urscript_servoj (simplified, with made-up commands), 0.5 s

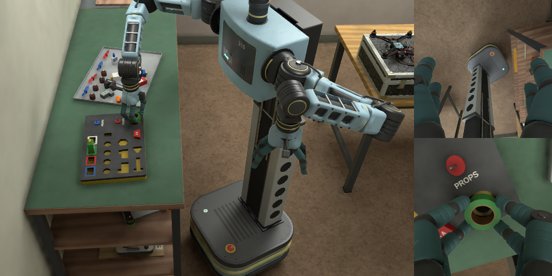R joints 90 55 -117 111 -100 65 19, 416 -226 908, 0 0 -100, -77 -64 0, 28, tips 19 -23 131, 19 22 130, -19 22 131, -19 -23 131. L joints 98 118 -68 135 -71 113 -17, 235 422 1173, 0 0 -100, 80 -60 0, 112, tips 19 66 131, 19 -66 131, -19 -66 131, -19 66 131. Torso joints 784. Base. Camera 821 1028 2046, -36 -62 -70, -88 48 3
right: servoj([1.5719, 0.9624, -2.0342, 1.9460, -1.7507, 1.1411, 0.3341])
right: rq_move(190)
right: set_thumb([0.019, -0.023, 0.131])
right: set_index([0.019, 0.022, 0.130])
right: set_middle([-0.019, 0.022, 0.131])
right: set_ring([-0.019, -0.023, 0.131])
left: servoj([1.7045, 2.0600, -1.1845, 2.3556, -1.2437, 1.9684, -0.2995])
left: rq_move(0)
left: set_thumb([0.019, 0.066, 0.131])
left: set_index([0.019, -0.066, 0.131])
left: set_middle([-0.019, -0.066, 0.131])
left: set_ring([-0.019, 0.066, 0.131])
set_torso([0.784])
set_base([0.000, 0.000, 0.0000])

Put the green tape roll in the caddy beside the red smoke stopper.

right: servoj([1.5573, 0.9578, -2.0397, 1.9383, -1.7632, 1.1272, 0.3370])
right: rq_move(223)
right: set_thumb([0.019, -0.019, 0.130])
right: set_index([0.019, 0.014, 0.129])
right: set_middle([-0.019, 0.014, 0.129])
right: set_ring([-0.019, -0.015, 0.129])
